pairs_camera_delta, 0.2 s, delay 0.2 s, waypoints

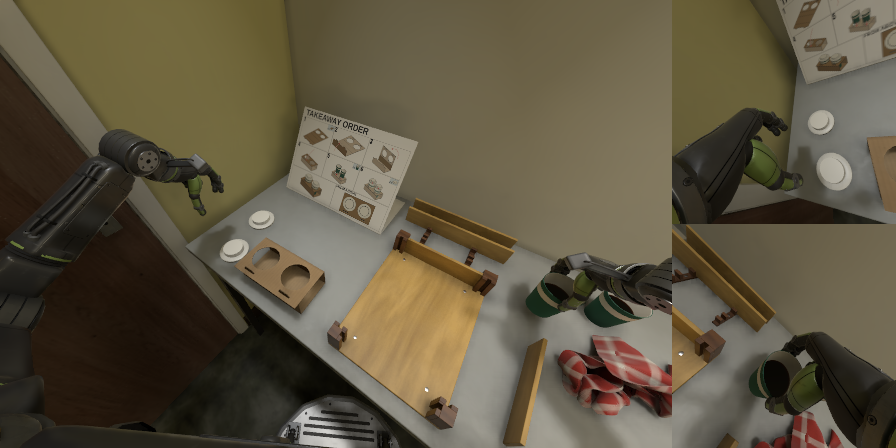R 495 144 535, 0 68 73, 43 -66 61, 70, tips 15 4 124, 24 88 125, 6 90 125, -10 41 58, -21 41 52. L -328 -65 635, 0 68 73, -10 73 -68, 73, tips 15 -3 125, 23 -91 126, 6 -91 126, -10 -40 66, -21 -39 60. Base. Camera 1412, 0 -68 -74

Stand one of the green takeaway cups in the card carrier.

R: position x=+0 y=-5 z=-5 rotation rx=-0.1 ry=+0.0 rz=+0.0 grip=-15 thumb thumb_x=+0 thumb_y=+8 thumb_z=+0 index index_x=-1 index_y=-4 index_z=+0 middle middle_x=+0 middle_y=-3 middle_z=+0 ring ring_x=-1 ring_y=+0 ring_z=+0 little little_x=+0 little_y=+0 little_z=+0 | L: position x=+0 y=+0 z=+1 rotation rx=+0.3 ry=+0.1 rz=+0.2 grip=+1 thumb thumb_x=+0 thumb_y=+0 thumb_z=+0 index index_x=+0 index_y=+0 index_z=+0 middle middle_x=+0 middle_y=+0 middle_z=+0 ring ring_x=+0 ring_y=+0 ring_z=+0 little little_x=+0 little_y=+0 little_z=-1 | base forward=+0 left=+0 turn_left=+0.0
